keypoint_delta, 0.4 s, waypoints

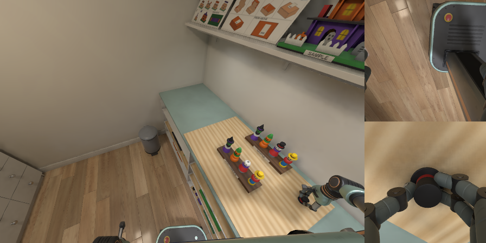R 676 784 162, 0 100 0, 41 0 91, 19, tips 0 -18 144, 12 18 146, -12 19 146. L -254 808 -21, 0 100 0, 100 0 4, 126, tips 0 75 145, 12 -74 147, -12 -74 147. Base. Camera 1614, 0 71 70, 100 0 0

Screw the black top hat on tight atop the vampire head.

R500498500506500514494501485t500521490i500483494m500482493 L500500500500500500500500500 B500500500
